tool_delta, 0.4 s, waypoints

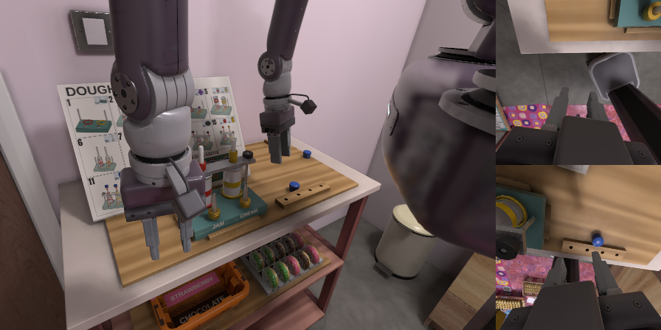R 108 301 603, 17 98 -11, 54 0 84, 44. L -94 288 268, -1 100 0, 93 1 38, 33. Base. Camera 438, 3 49 87, 100 -7 0

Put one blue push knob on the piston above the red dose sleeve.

R480550577508490532500 L500500500 B500500500
